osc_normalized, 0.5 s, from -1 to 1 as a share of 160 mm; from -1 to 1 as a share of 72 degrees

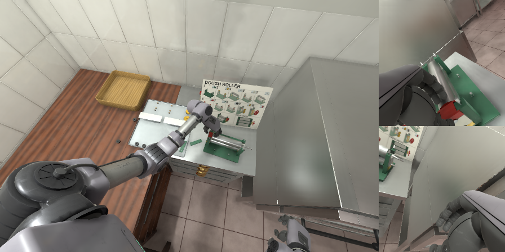R 390 -289 218, 0 0 -100, 100 0 0, 31, tips 15 24 124, 23 70 125, 5 71 126, -13 70 122, -33 71 109. L 557 196 137, -1 -2 -100, -40 92 -2, 35, tips 15 -23 125, 23 -73 125, 5 -73 125, -11 -40 64, -27 -37 58. Base. Head 43 63. Camera 206 43 939, 33 31 -89, 68 -73 0

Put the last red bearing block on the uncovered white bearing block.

[0.000, 0.000, 0.000, 0.000, 0.000, 0.000, 0.34, 0.000, 0.000, 0.000, 0.000, 0.000, 0.000, 0.000, 0.000, 0.000, 0.000, 0.000, 0.000, 0.000, 0.000, 0.000, -0.083, 0.115, 0.182, 0.001, 0.000, -0.020, 0.33, 0.000, 0.000, 0.000, -0.001, 0.023, -0.002, 0.000, 0.013, 0.002, 0.000, 0.000, 0.000, 0.000, 0.000, 0.000, 0.000, 0.000, 0.000, 0.000, 0.000]
